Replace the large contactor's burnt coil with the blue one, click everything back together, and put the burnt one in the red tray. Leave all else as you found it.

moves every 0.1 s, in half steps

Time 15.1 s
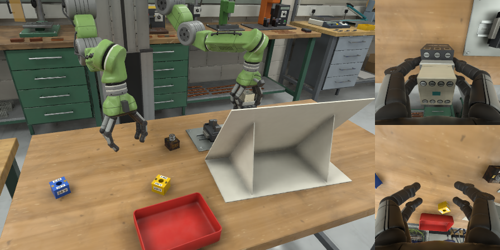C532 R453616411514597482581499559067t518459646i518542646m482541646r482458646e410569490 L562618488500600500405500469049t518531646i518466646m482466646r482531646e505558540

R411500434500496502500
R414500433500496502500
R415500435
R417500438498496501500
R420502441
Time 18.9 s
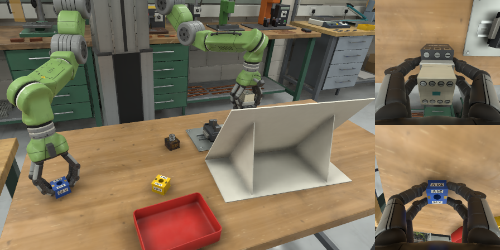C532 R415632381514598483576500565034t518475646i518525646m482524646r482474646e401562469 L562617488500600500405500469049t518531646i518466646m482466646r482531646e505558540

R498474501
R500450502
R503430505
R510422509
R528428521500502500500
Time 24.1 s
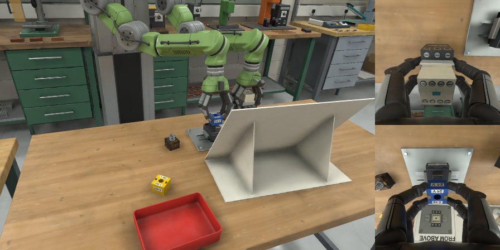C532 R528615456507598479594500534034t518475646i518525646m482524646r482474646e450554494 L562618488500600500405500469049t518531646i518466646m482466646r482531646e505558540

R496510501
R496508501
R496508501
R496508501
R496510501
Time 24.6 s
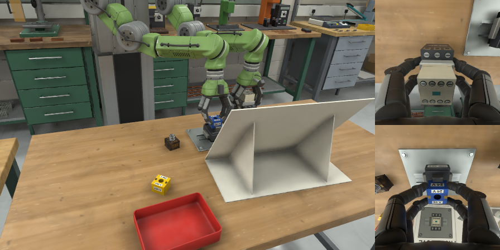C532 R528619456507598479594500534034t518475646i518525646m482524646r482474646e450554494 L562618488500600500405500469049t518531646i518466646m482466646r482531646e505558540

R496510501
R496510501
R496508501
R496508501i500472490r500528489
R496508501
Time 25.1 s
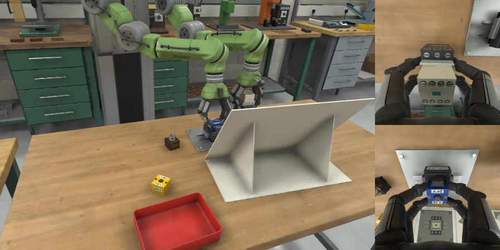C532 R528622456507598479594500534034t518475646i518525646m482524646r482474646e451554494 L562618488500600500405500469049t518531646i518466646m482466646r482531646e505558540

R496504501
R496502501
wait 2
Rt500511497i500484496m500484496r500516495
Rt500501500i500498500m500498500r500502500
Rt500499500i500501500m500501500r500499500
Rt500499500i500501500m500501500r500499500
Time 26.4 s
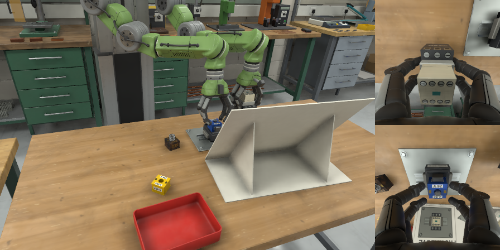C532 R528617456508598479594500534049t518468646i518533646m482532646r482468646e450554494 L562618488500600500405500469049t518531646i518466646m482466646r482531646e505558540

R472454489500496500500t500498500
R452466476500492500500
R433482463500490500500
R420492457500488502500
R415496454500486502500
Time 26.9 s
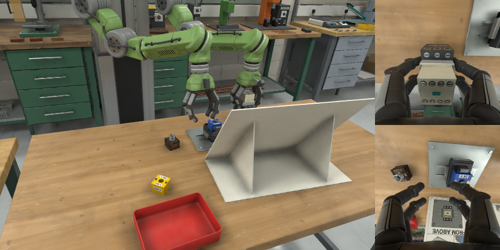C532 R513611447510598480591500542051t518467646i518533646m482533646r482467646e439560493 L562618488500600500405500469049t518531646i518466646m482466646r482531646e505558540

R415500454500486500500
R416506456500486500500
R423514460498488501500
R433522465498490501500
R452528476500492500500
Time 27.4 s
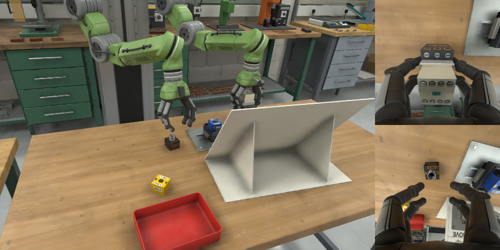C532 R493614436512597481585500553051t518467646i518533646m482533646r482467646e425566493 L562617488500600500405500469049t518531646i518466646m482466646r482531646e505558540

R474528487
R489518495
hold
hold
hold
hold
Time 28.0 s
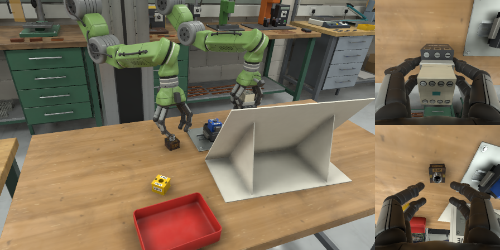C532 R491618435512597481585500553051t518467646i518533646m482533646r482467646e423567494 L562618488500600500405500469049t518531646i518466646m482466646r482531646e505558540

R498514501t500504500i500495500m500496500r500504500
R498528501
R498532501t500504500m500496500r500504500
R500524502t500504500i500495500m500496500r500504500
R497514503t500504500i500495500m500496500r500504500
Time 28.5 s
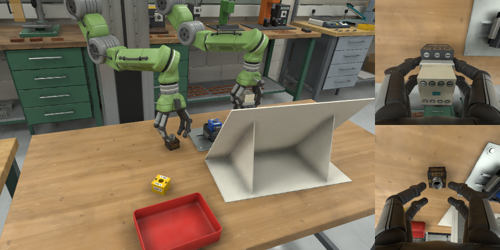C532 R492624435512598481585500553041t518471646i518528646m482529646r482471646e423567494 L562618488500600500405500469049t518531646i518466646m482466646r482531646e505558540

Rt500504500m500496500r500504500
Rt500504500i500495500m500496500r500504500
Rt500504500i500496500m500496500r500504500
Rt500504500i500496500m500496500r500504500
Rt500504500i500496500m500496500r500504500
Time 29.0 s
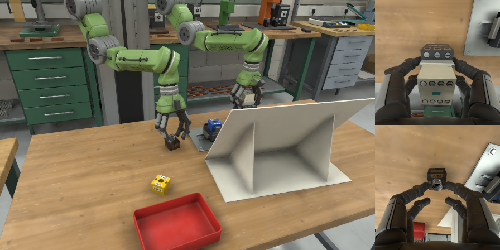C532 R492625435512597481585500553028t518478646i518522646m482523646r482477646e422568494 L562618488500600500405500469049t518531646i518466646m482466646r482531646e505558540

Rt500504500i500496500m500496500r500504500
Rt500504500i500496500m500496500r500504500
Rt500504500i500496500m500496500r500504500
Rt500504500i500495500m500496500r500504500
Rt500499500i500501500m500496500r500504500
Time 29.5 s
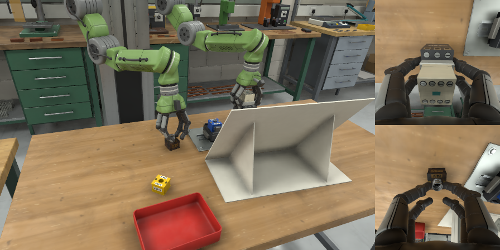C532 R492625435512597481585500553020t518482647i518518647m482518646r482483646e422568494 L562618488500600500405500469049t518531646i518466646m482466646r482531646e505558540

Ri500501500m500496501r500504501
Rm500496501r500504501
Rm500495500r500504500
Rm500494500r500506500
Rm500494499r500506499
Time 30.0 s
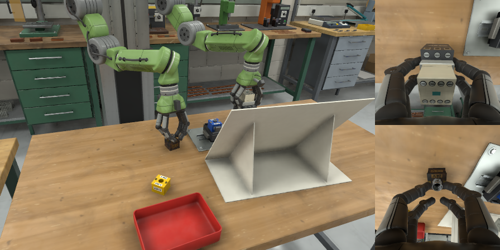C532 R492625435512597481585500553022t518481646i518519647m482512647r482488647e422568494 L562618488500600500405500469049t518531646i518466646m482466646r482531646e505558540

Rm500494500r500505500
Rm500494500r500505500
Rt500503499i500495498m500496498r500503498
Rt500507498i500489497m500492496r500508496
Rt500504501i500495500m500498500r500503500
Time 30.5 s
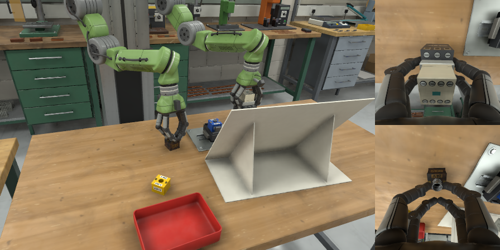C532 R492625435512597481585500553019t518482646i518517646m482506646r482493646e422568494 L562618488500600500405500469049t518531646i518466646m482466646r482531646e505558540

Rt500502500i500497499m500495499r500505499
Rt500505498i500492497m500490496r500510496
Rt500508496i500487495m500485493r500514493
hold
Rt500509497i500487495m500485493r500515493
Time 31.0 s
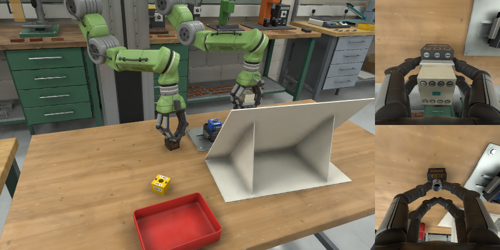C532 R492625435512597481585500553017t518483646i518516646m482505647r482494647e422568494 L562618488500600500405500469049t518531646i518466646m482466646r482531646e505558540

hold
R498496500
R498480500
R498460501
R503446505
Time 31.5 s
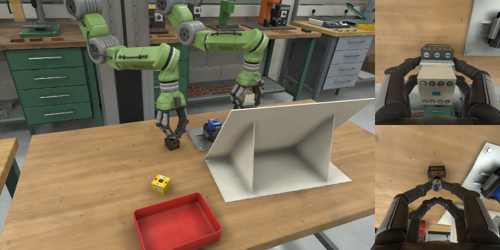C532 R492621435512597481585500553017t518483646i518516646m482505647r482494646e423567494 L562618488500600500405500469049t518531646i518466646m482466646r482531646e505558540

R514440510500502502500
R535444517500508502500
R556456524500510500500
R572472533500512500500
R579484538500514500500
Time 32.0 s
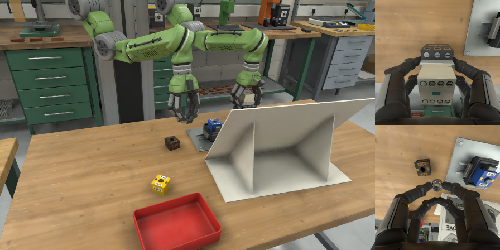C532 R503608440510597480588500547017t518483646i518516646m482505647r482494646e432563492 L562617488500600500405500469049t518531646i518466646m482466646r482531646e505558540

R581492539500516500500
R581498539500516500500
R577502538500514498500
R570508534500512498500
R549514525500510498500
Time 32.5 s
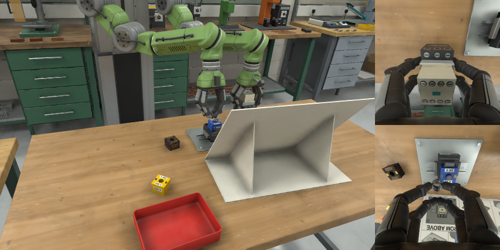C532 R525609450506597479594502534017t518483646i518516646m482505647r482494646e449554492 L562618488500600500405500469049t518531646i518466646m482466646r482531646e505558540

R529516516
R512510509500502498500
hold
hold
hold
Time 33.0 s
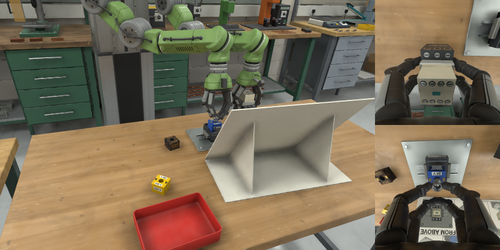C532 R530611452506598479595501532017t518483646i518516646m482505647r482494646e453551492 L562618488500600500405500469049t518531646i518466646m482466646r482531646e505558540

hold
hold
R496502499
R496504499
R496508501
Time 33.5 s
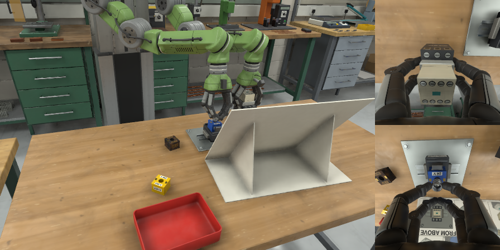C532 R530612452506597479595501532017t518483646i518516646m482505647r482494646e453551492 L562618488500600500405500469049t518531646i518466646m482466646r482531646e505558540

R498510501
R497510503
R495508503
R496504501
hold
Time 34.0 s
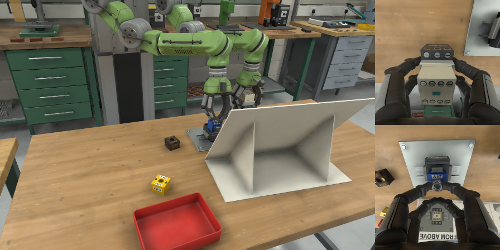C532 R530615452506598479595501532017t518483646i518516646m482505647r482494646e453551492 L562618488500600500405500469049t518531646i518466646m482466646r482531646e505558540

hold
hold
R498500501t500505498i500494498m500492497r500507497 L496494501
Rt500501500i500499500m500499500r500501500 L494494500
Rt500499500i500501500m500501500r500499500 L494492500
Rt500498500i500502500m500502500r500498500
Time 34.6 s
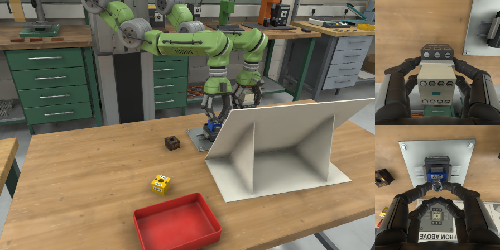C532 R530615452506598479595501532019t518482647i518517647m482506647r482493647e453551492 L562617488500600500405500469049t518531646i518466646m482466646r482531646e505558540

Rt500498499m500502499r500498499 L496494499
R496496501t500497500i500503500m500502500r500498500 L494494499
R496478501t500492500i500508500m500512500r500488500
R492460500t500487501i500513500m500521500r500480500 L494494500
R467462492498496500500t500483500i500517500m500525500r500476500 L494492500
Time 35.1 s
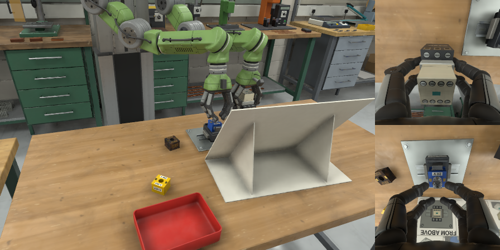C532 R529611452506597479595501532035t518474647i518525647m482516647r482483647e452552492 L561617487500600500405500469049t518531646i518466646m482466646r482531646e504558540

R440472483497490497500t500482500i500519500m500524500r500477500 L492490500
R419484476497486497500t500487500i500515500m500517500r500483500 L477480492
R410492473496486499500t500494500i500508500 L461466484
R406500472496486499500t500499500i500502500 L444452476
R404506472496484499500t500502500 L432444468
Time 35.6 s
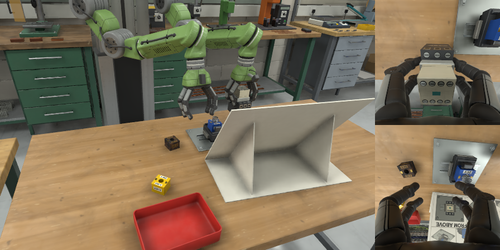C532 R510607446512597477590499543071t518456647i518543647m482541647r482459647e434562494 L554611484500600500405500469049t518531646i518466646m482466646r482531646e501556541

R410516473496484499500i500499500 L426444457
R419528476496488499500 L426450449
R435544480496490499500 L433460440
R452554486498492500500 L438470433
R471552491e482508506 L446480427e504488451
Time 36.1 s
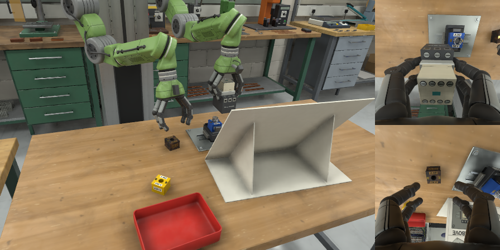C532 R490616440516596476585499553069t518458647i518542647m482541647r482459647e418569498 L536599469500600500405501469049t518531646i518466646m482466646r482531646e499550536

R488540497e490512506 L454490427500500500500e503496470
R496522501498500500500e498508501 L466496440e505492454
L478498457
L489496479
hold
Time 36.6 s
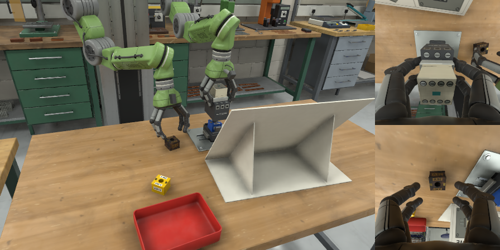C532 R489622439516596475585500553068t518458647i518542647m482541647r482459647e417570499 L528599455500600501405501468049t518531646i518466646m482466646r482531646e499548526

L497494503
hold
hold
hold
hold
